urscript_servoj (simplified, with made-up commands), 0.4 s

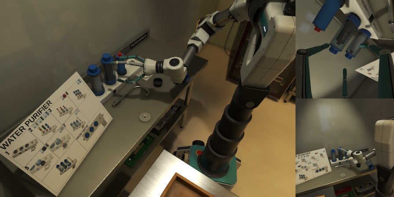R joints 32 41 -83 110 -46 -71 5, 605 -98 191, 98 1 -17, -3 100 -10, 118, tips 0 -66 200, 57 32 199, -56 33 199. Torso joints 459. Base. Camera 270 683 884, 15 -65 -74, -97 -23 0
servoj([0.5636, 0.7159, -1.4486, 1.9277, -0.8087, -1.2401, 0.0904])
rq_move(83)
set_thumb([0.000, -0.066, 0.200])
set_index([0.057, 0.032, 0.199])
set_middle([-0.056, 0.033, 0.199])
set_torso([0.459])
set_base([0.000, 0.000, 0.0000])

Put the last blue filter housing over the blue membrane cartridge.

servoj([0.7343, 1.0732, -1.5641, 2.1680, -0.5543, -0.6898, -0.2047])
set_thumb([0.000, -0.066, 0.199])
set_index([0.056, 0.033, 0.199])
set_base([0.000, 0.000, -0.0001])
